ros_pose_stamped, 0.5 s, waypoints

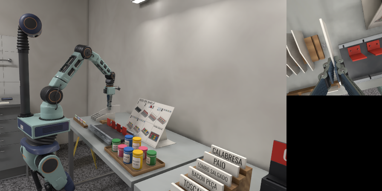R 550 83 1022, 0 1 -100, -22 -98 -1, 4. Base. Camera -477 -1231 1382, 74 66 -14, 67 -74 5
pose: {position: {x: 0.5503, y: 0.0831, z: 1.0220}, orientation: {x: -0.994, y: 0.108, z: -0.001, w: 0.004}}
gripper: {position: 0.0037}
base: {forward: 0.0000, left: 0.0000, turn_left: 0.000}

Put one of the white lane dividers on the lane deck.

pose: {position: {x: 0.4691, y: -0.0890, z: 1.0331}, orientation: {x: -0.994, y: 0.108, z: 0.000, w: 0.000}}
gripper: {position: 0.0000}
base: {forward: 0.0001, left: -0.0002, turn_left: 0.000}
